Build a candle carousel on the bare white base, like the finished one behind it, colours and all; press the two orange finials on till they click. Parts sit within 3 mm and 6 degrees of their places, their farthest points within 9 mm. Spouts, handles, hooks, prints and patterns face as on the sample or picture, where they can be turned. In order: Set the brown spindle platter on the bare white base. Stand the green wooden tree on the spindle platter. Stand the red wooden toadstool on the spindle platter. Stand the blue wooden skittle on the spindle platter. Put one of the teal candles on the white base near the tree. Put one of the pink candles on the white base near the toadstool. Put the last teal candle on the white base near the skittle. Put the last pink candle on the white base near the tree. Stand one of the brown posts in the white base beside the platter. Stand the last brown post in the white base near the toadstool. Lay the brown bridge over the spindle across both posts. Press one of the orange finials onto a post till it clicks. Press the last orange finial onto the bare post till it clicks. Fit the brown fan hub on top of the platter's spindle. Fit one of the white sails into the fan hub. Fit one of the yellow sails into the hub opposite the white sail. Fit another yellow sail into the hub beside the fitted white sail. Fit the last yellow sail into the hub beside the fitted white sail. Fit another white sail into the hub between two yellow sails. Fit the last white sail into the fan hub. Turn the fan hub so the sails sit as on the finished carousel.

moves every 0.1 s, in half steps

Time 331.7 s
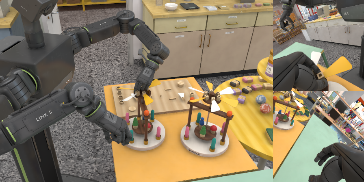C534 R486644397500600500600500491030t512518604i520561605m506560605r492534555l482533550e401612355 L501662495465593509532503595006t515474605i513448605m505462553r491464547l482465543e487611575

Li500497500
Lt499503500i499497500
Li499497500
hold
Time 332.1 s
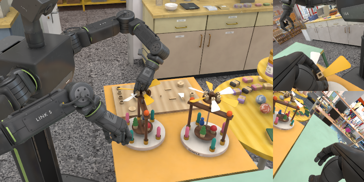C534 R486644397500600500600500491030t512518604i520561605m506560605r492534555l482533550e401612355 L501662495465593509532503595009t515476605i513446605m505462553r491464547l482465543e487611574

hold
L498484501t499505500i499495500m500500502r500500501l500500501
L498468501t498506500i499494500m500500503r500501504l501502502
L498452501499498496500t498503500i499496500m500501504r500501503l500502504
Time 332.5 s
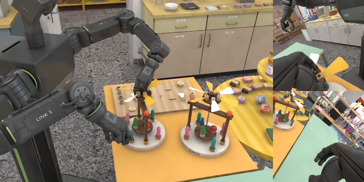C534 R486644397500600500600500491030t512518604i520561605m506560605r492534555l482533550e401612355 L501660495465593509532503595016t514480605i512441605m505462555r491465549l482466544e487611575

L495446503498494491500t499500500i501500500m500501507r500502505l500501503
L495440503498484479500i501502500m500502504r500501504l500500502
L493436502495476465500m500501503r500501504l500499503e460464541
L491434502496468455500t500499500m500500502r500500502
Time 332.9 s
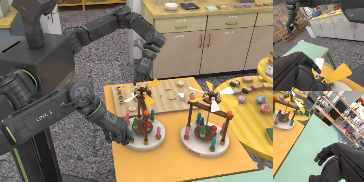C534 R486644397500600500600500491030t512518604i520561605m506560605r492534555l482533550e401612355 L501650495476597505524501597014t513480605i513442605m505464560r491466554l482467548e483607579

L489434503494466453500r500500502l500500501
L491444502495472459500l501500501
L493458502494478467500m500499501
L496474501
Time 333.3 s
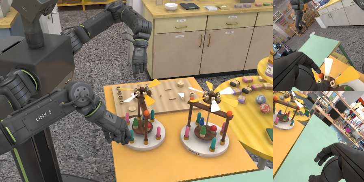C534 R486643397500600500600500491030t512518604i520561605m506560605r492534555l482533550e401612355 L500642495498600500508500600014t513479605i513442605m505464562r491466556l482466549e476602585

Ll500501501
hold
hold
L498500501501500498500
hold
